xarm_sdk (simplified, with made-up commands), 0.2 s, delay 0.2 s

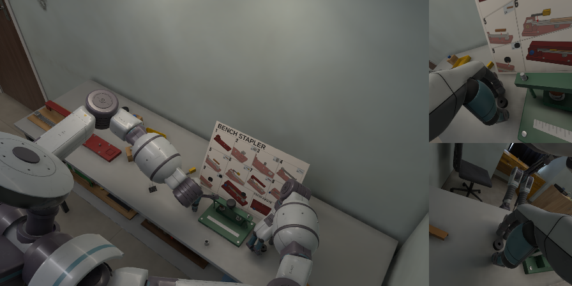R 638 -427 25, -1 0 -100, -91 42 1, 45, tips 21 25 154, 34 90 155, 9 90 154. L 642 -91 25, 1 0 -100, -77 -64 -1, 40, tips 21 -26 154, 34 -87 155, 9 -87 154. Base. Camera -37 -653 1250, 58 40 -71, 58 -82 1
right.set_servo_cartesian([638.5, -427.5, 24.9, 179.4, -0.1, -114.8])
right.set_gripper_position(323)
right.move_thumb(21.4, 24.8, 153.8)
right.move_index(33.9, 90.4, 154.6)
right.move_middle(9.2, 90.4, 154.3)
left.set_servo_cartesian([642.4, -91.3, 24.7, -179.5, -0.3, -50.0])
left.set_gripper_position(287)
left.move_thumb(20.7, -26.2, 153.7)
left.move_index(33.8, -86.9, 154.7)
left.move_middle(8.7, -86.8, 154.0)
base.move(0.0, 0.0, 0.0)

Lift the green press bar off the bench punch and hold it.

right.set_servo_cartesian([638.3, -426.4, 108.1, 179.3, -0.1, -138.5])
right.set_gripper_position(314)
right.move_thumb(21.5, 25.9, 153.2)
right.move_index(34.0, 90.6, 154.6)
right.move_middle(9.2, 90.4, 154.6)
left.set_servo_cartesian([631.1, -58.5, 102.2, -175.8, -3.8, -62.9])
left.set_gripper_position(275)
left.move_thumb(21.3, -27.8, 153.8)
left.move_index(33.6, -87.6, 154.9)
left.move_middle(8.7, -87.4, 154.2)
base.move(0.1, -0.1, 0.0)
